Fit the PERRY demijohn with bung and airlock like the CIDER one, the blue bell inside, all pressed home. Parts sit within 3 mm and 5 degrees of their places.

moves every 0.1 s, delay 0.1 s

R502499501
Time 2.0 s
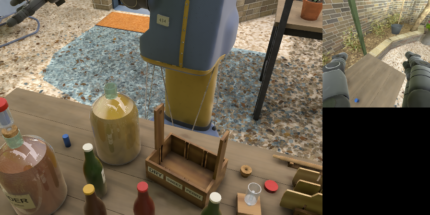C540 R381590483414542470471510595153t500408677i515590678m485590678e417484580

B500503500
B500512500
B500523500
R505497498 B500535500
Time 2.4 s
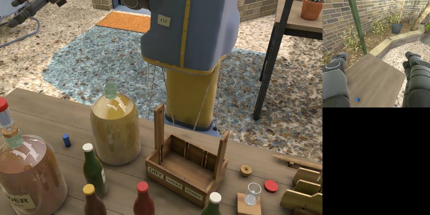C540 R383591482415542470471510595153t500408677i515590678m485590678e418484579

R504497499 B500545500
B500553500
B500560501
B500564501
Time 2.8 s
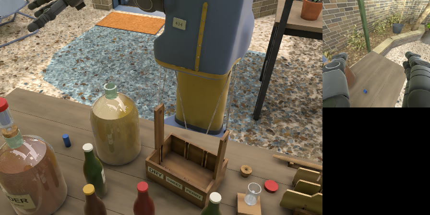C540 R402590473414542470471509595153t500408677i515590678m485590678e435484571

B500566501
B500566500
B500564500
B500559501
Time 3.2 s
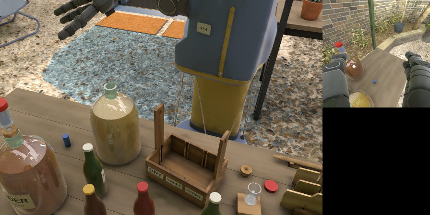C540 R427590460414542470471509595153t500408677i515590678m485590678e460484558

B500551501
B500543500
B500533500
B500521500
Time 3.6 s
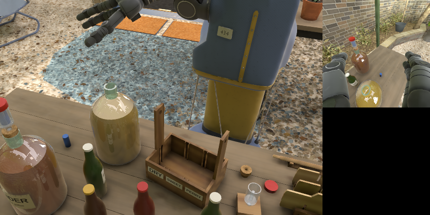C540 R446590451414542470471509595153t500408677i515590678m485590678e479484549

B500509500
hold
hold
hold
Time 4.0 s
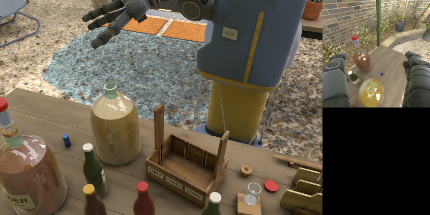C540 R449590450415542470471510595153t500408677i515590678m485590678e484484546

hold
hold
hold
hold
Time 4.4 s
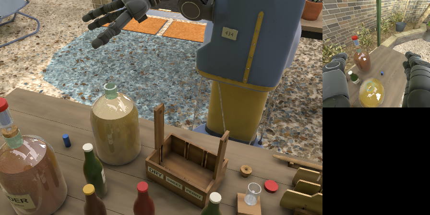C540 R450590449415542470471509595153t500408677i515590678m485590678e485484546

R502497501501498499500t500503500i500497500m500497500
R504495501503495499500t500512500i500489500m500489500
R507494502506491498500i500489500m500489500
R510496502508488496500t500510499i500490499m500490499
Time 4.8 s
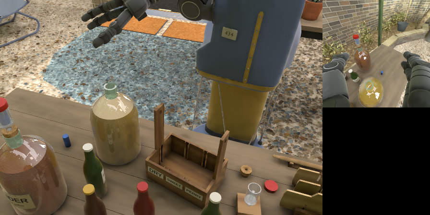C540 R450589450417544467466507594144t500416677i515582679m485582679e483484549

R515497502509486495500t500507499i500490499m500490499
R520498501509485495500t500507500i500489500m500489500
R526498500510484495500t500506500i500488500m500488500
R531499500510484495500t500507500i500488500m500488500e464520520
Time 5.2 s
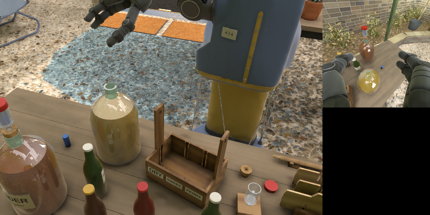C540 R457589450428555457448498585120t500426677i515569678m485569678e473487563

R535500500510484495500t500507500i500488500m500488500e466520514
R537503499510484495500t500508500i500488500m500488500e477514511
R541504499510484495500t500508500i500488500m500488500e479514502
R545505499510484495500t500509500i500488500m500488500e476516494
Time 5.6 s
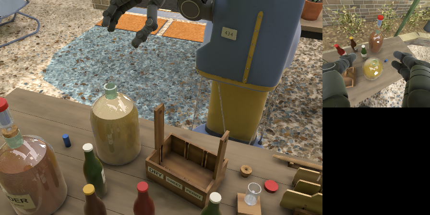C540 R472590449443566451429490570096t500436677i515554678m485554678e463493570

R546507497510484496500t500509500i500488500m500488500e483512491
R548509496510484496500t500510500i500488500m500488500e493506490
R551509496510484496500t500509500i500495500m500495500e499502488
R552511496510484496500t500511500i500495500m500495500e493506478
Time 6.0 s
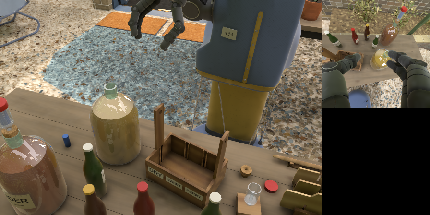C540 R492594447458576450414486549070t500447677i515540678m485540678e459496566

R551514495510484497500t500512500i500496500m500496500e488511468
R550516494510484497500t500512500
R551517493509484497500t500508499i500492499m500492499
R552518493509484497500t500502500i500499500m500499500e506501468
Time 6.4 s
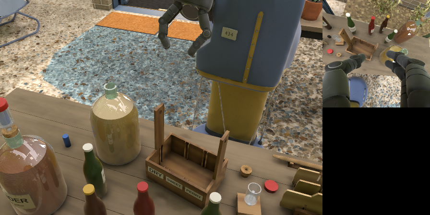C540 R513600445473584453405484526052t500461677i515536678m485536678e459497554

R552521493509483498500t500501500e508501465
R551523492509483498500e509503461
R549525490509483498500e510506458
R547528489509483499500e512508456
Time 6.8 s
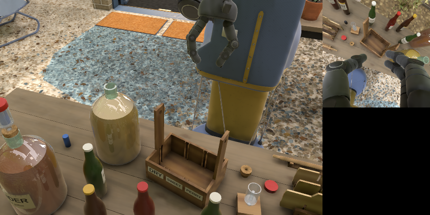C540 R535609441485590459401484500050t500463677i515534678m485534678e464496539

R546530489509483499500e514510454
R545531489508482499500e515512452
R541533488508482500500e515514451
R538536487507482500500e517516451
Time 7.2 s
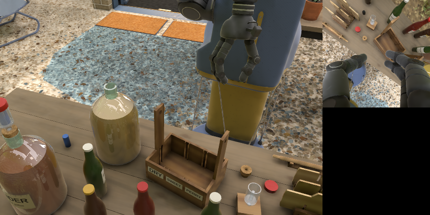C540 R552621437494594467404486476050t500463677i515535678m485535678e472498519

R535538486507483501500
R532538485507483501500
R528541485507482501500
R524542485506482501500e517524457
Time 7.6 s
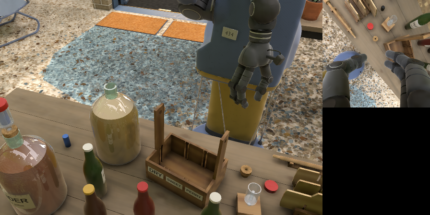C540 R568639430500598479415489448050t500463677i515535678m485535678e481505498

R520543484505482502500e519524460
R516544484505482502500e519526461
R512546483505482502500e517528462
R508547482504482502500e517528464
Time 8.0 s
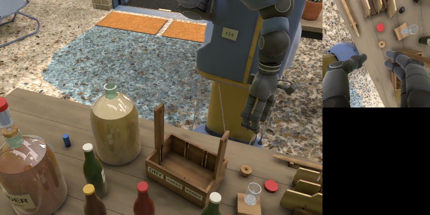C540 R575658423502599488433492426050t500463677i515535678m485535678e490515480

R503547482504482503500
R498545483503483503500
R496539486503486502500
R495532489502488502500
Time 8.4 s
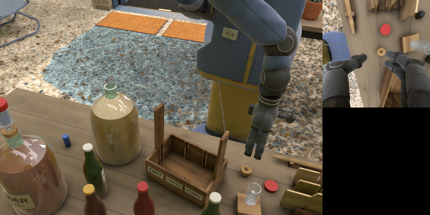C540 R576678415500600495455496411050t500463677i515535678m485535678e498527465

R495522493501491502500
R497514496500495501500
R499506498500498501500
hold
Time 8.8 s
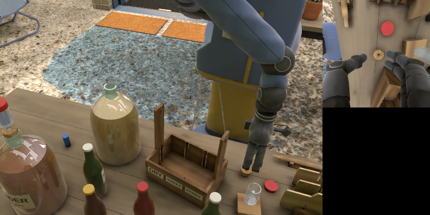C540 R574687412499600497465497406050t500463677i515535678m485535678e500533459

hold
R501498500499500500500
hold
R500503500
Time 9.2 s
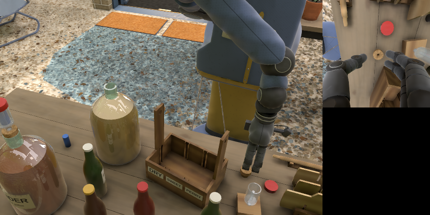C540 R573687412499600496465496406050t500463677i515535678m485535678e501533459

R497511498
R495517497t500502500i500498500m500498500
R496519497t500512497i500491498m500491498e499513492
R498518499t500502500i500498500m500498500e500512492
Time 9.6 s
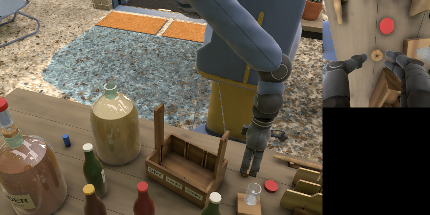C540 R572693411499600497465496406047t500464676i515534678m485534678e500536457

R500515501t500512497i500490498m500490498e500512492
R501509501t500497501i500502501m500502501e499508495
Re499504497
R501500500t500494502
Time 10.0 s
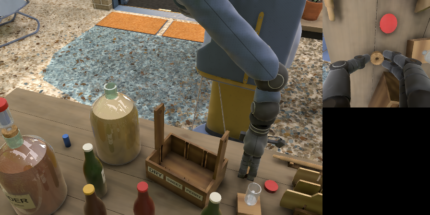C540 R571699411499600497465496406035t500471675i515528677m485528677e501541454

hold
R501500501
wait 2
R502498501
hold
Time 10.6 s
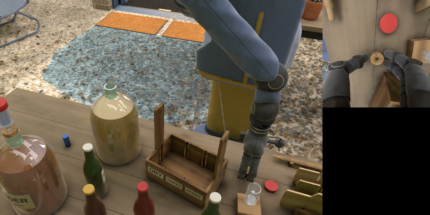C540 R571699411499600496465496406042t500467677i515531678m485531678e501541454

hold
hold
Rt500505500i500495500m500495500
hold
Rt500505500i500495500m500495500
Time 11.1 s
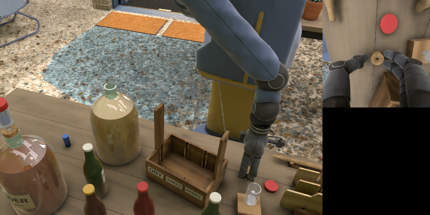C540 R571699411499600496465496406040t500468677i515530678m485530678e501541454

Rt500505500i500495500m500495500
Rt500505500i500495500m500495500
Rt500501500i500495500m500499500
Rt500502499i500499499m500498499
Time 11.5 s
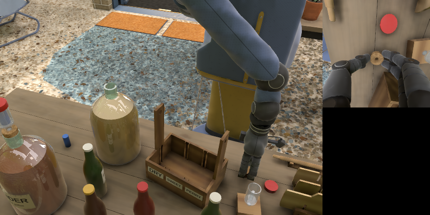C540 R571699411499600496465496406029t500474677i515524678m485525678e501541454

Rt500507497i500497498m500495498
Rt500509497i500495498m500494498
hold
Rm500494498
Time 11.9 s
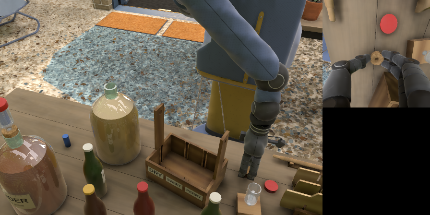C540 R571699411499600496465496406027t500474676i515524678m485525678e501541454

hold
R501495501500500499500m500493498
R501487501t500508498i500495499
R500478501498504499500
R499471502496509497500i500494498
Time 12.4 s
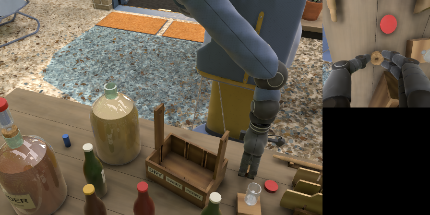C540 R571697411499600497465497406027t500475676i515523678m485524678e499539455

R496467504494514496500e476483521
R492467507493516495500t500509497e473483524
R490466508493517495500m500492498e470484526
R488467509493517495500e469486526
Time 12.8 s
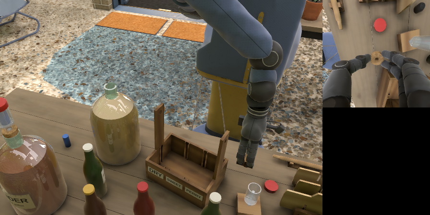C540 R570683412503599488449491415027t500475676i515523677m485524678e491532464

R487469510494517495500t500510497i500493499m500491498e470486527
R485470512494517495500e471486528
R483470512494517495500i500493498e472486530
R481471513494518495500e474486531
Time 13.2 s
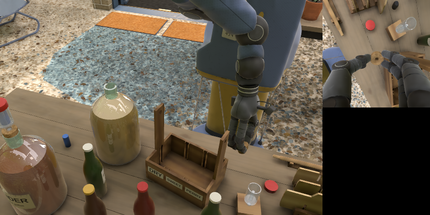C540 R563670417506597477428488432027t500475676i515523678m485524678e478525477

R479472513495518496500
R478472514496518496500
R477472514496518496500
R475472514496518496500
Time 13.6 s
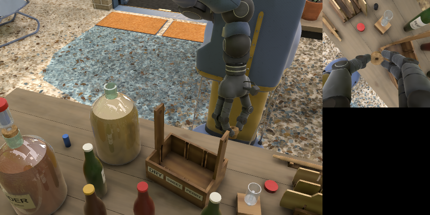C540 R554658422505594467412489455026t500475676i515523678m485524678e468518491

R473473514497518496500e480488537
R472473514498518497500e482487539
R470473514499519497500e482490539
R469474514500519497500e480493538
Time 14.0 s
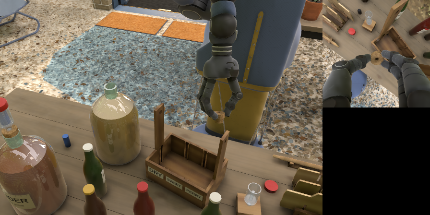C540 R544648427503592462403493477026t500475676i515523678m485524678e460513508

R467474513500519497500e481494539
R464474513501519497500e481496539
R463475513502519497500e481498538
R462476511503518497500e482500536
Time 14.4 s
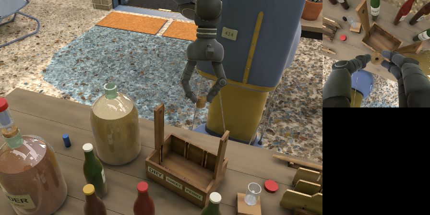C540 R527636434496592461400499509026t500475676i515523678m485524678e452510525

R460478510505518497500e483503533
R458480510506518497500e484505530
R457481509507518497500
R456483508508518497500e481513519
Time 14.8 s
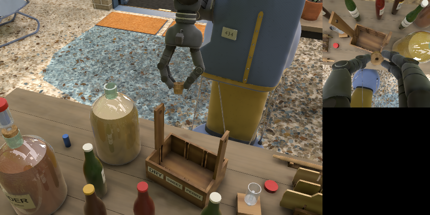C540 R509627440492595469406504535026t500475676i515523678m485524678e445511540

R455486507509517497500e482514514
R453489506510516497500e487510511
R453491505510515497500e491507507
R454495504511515497500e492507503
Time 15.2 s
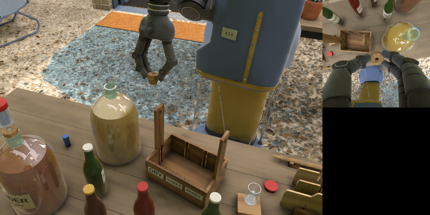C540 R489621443493598482418504558026t500475676i515523678m485524678e438516548

R456499503510514497500e494507498
R462501502509511497500e495506496
R471502502507508498500
R480502502505505500500
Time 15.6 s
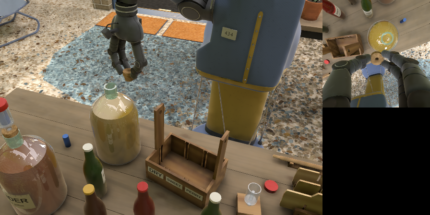C540 R471620446498600497432500573026t500475676i515523678m485524678e435519550

R489501502503503500500
hold
R500499500
R501499500
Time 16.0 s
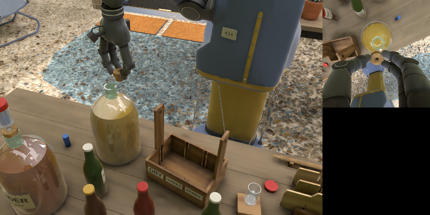C540 R464621447499600502436498577026t500475676i515523678m485524678e434520549

R501499500500500501500
R499499499
R495500495501500501500
R490501491
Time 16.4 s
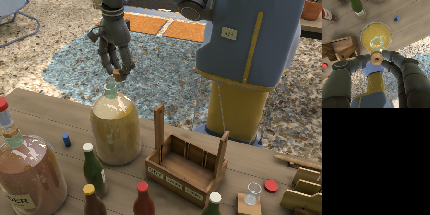C540 R464621446498600502436497576026t500475676i515523678m485524678e434519548

R487502489501500501500
R488502490
R492502494
R496502498
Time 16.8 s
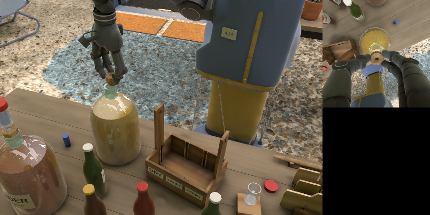C540 R458623442498600504436495576026t500475676i515523678m485524678e435520544

R499501500
hold
R502499500
hold
